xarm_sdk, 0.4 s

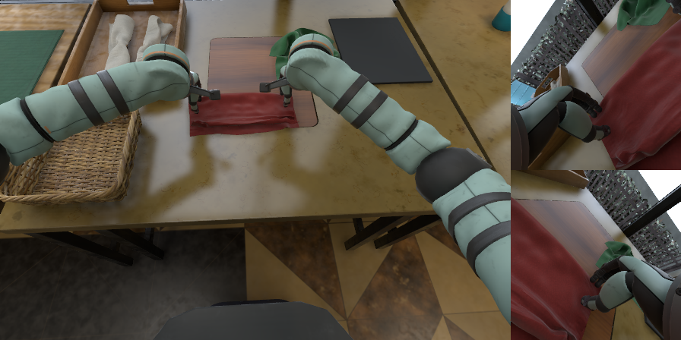R 672 -109 16, 0 0 -100, 100 0 0, 27, tips 12 20 105, 17 59 105, 3 59 105. L 660 114 13, 1 0 -100, -100 -1 -1, 26, tips 13 -20 104, 18 -59 105, 3 -58 105. Base. Head -3 46. Camera 207 -4 483, 48 -4 -88, -5 -100 1
right.set_servo_cartesian([671.6, -109.1, 15.6, 179.8, 0.1, 89.9])
right.set_gripper_position(281)
right.move_thumb(12.4, 19.6, 104.5)
right.move_index(17.5, 58.5, 104.9)
right.move_middle(3.4, 59.0, 105.1)
left.set_servo_cartesian([659.6, 113.9, 13.2, -179.2, 0.2, -89.7])
left.set_gripper_position(269)
left.move_thumb(12.7, -20.3, 104.3)
left.move_index(18.1, -58.5, 105.0)
left.move_middle(3.4, -58.5, 105.2)
base.move(0.0, 0.0, 0.0)
head.move(-3.0, 45.9)

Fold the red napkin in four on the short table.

right.set_servo_cartesian([671.1, -109.4, 13.3, 179.8, 0.1, 89.9])
right.set_gripper_position(279)
right.move_thumb(12.2, 19.6, 104.5)
right.move_index(18.3, 58.6, 105.4)
right.move_middle(3.4, 58.8, 105.0)
left.set_servo_cartesian([659.9, 113.9, 11.3, -179.3, 0.2, -89.6])
left.move_thumb(12.8, -20.6, 104.4)
left.move_index(18.2, -58.4, 105.0)
left.move_middle(3.4, -58.4, 105.2)
base.move(-0.1, 0.0, 0.0)
